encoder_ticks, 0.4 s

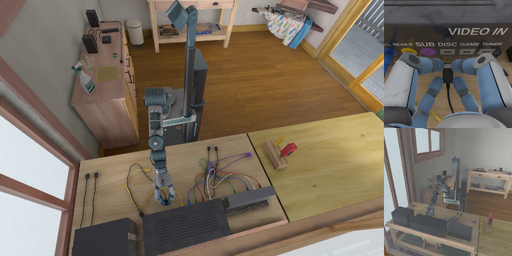R joints -69 -10 33 107 -7 -9 128, 196 732 87, 3 76 -65, 69 -49 -54, 28, tips 0 -22 156, 20 0 155, 0 25 157, -25 0 157. Torso joints 557. Base. Camera 179 956 1083, -20 -54 -82, -96 26 7
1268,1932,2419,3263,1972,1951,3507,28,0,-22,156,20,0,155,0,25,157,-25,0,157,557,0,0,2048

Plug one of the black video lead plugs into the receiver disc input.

1263,1937,2455,3212,1969,1961,3510,13,0,-22,156,20,0,155,0,21,155,-20,0,155,557,0,0,2048
